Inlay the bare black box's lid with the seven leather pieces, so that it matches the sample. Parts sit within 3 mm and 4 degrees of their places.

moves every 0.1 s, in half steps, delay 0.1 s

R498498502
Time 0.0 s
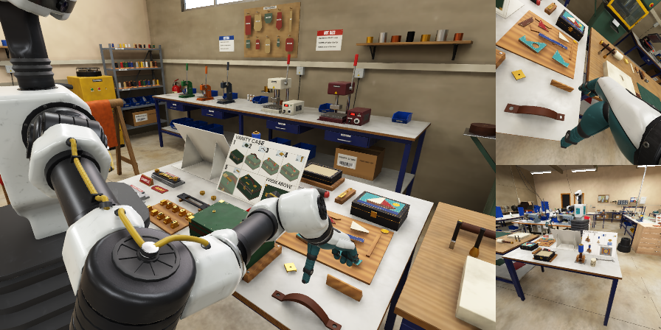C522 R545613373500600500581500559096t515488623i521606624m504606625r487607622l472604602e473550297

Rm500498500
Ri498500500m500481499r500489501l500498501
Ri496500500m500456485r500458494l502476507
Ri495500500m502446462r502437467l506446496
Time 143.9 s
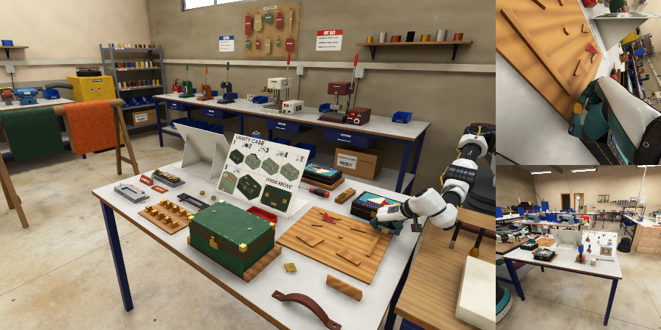C522 R633656467518594529415499553012t517527606i518564608m507544573r490540564l479539558e709610489

R505478503i501494498m500500497r500500497l500500498
R505470503t500505498i501493497m500500497r500500497l500500498
R504468501t500506498i501492497m500500497r500500497l501501498
R504470501
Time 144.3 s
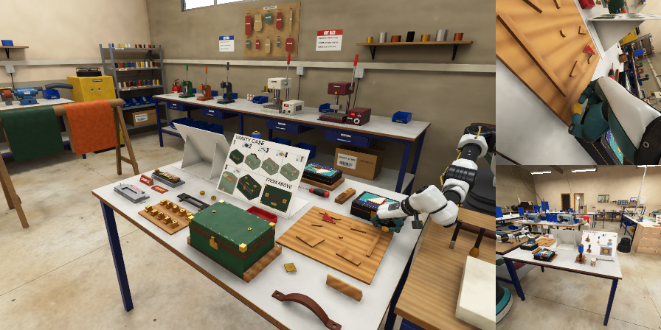C522 R633652467518594529415499553011t517528607i517565608m507544568r490540560l479539555e709610490

R504478501m500500497r500501497l500501498
hold
Rm500500497l500500498
Rr499501498l500501498
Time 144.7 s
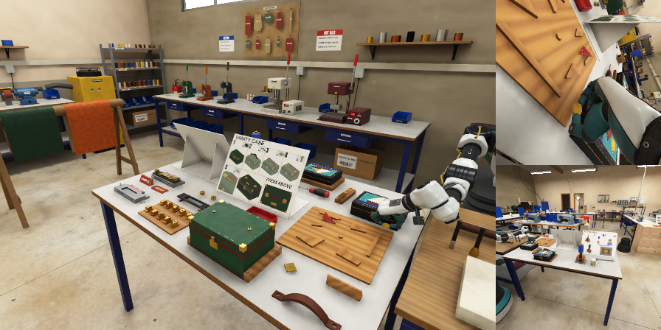C522 R633650467518594529415499553011t517528607i517564608m507544564r490541557l479541552e709609489

hold
R505492503m500501498r500501499
R501470508
R497448521500498500500
R487430546498494500500
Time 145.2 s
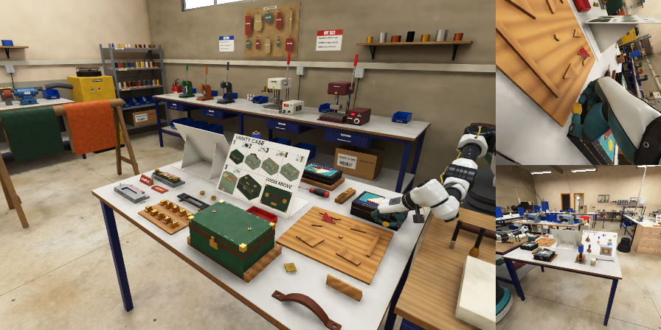C522 R633647468518594529415499553012t517528607i517564608m507545562r490542556l478541551e709610490

R478428574498490500500
R470434597500486500500
R464446612500482500500
R459458623500482500500
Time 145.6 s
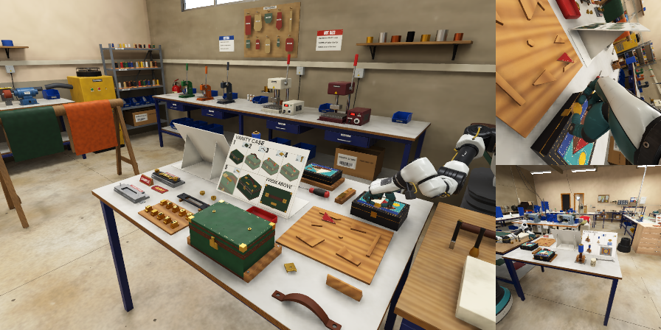C522 R626633486515594530411500545012t517528607i517564608m507545562r490542556l478541551e703618500

R458468627498480500500
R458476627498480500500
R458480629500480500500
R458484629500482500500
